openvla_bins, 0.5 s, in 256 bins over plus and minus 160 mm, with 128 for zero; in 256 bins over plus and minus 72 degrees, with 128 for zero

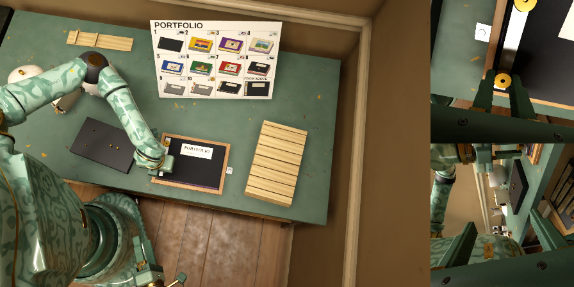R -215 294 1063, -31 -84 44, 21 39 90, 73. L -187 85 1219, 0 29 96, 99 16 -5, 21. Base. Camera 2019, 0 -29 -96

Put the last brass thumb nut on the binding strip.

128 128 128 128 128 128 170 129 129 129 128 128 128 29 128 128 128
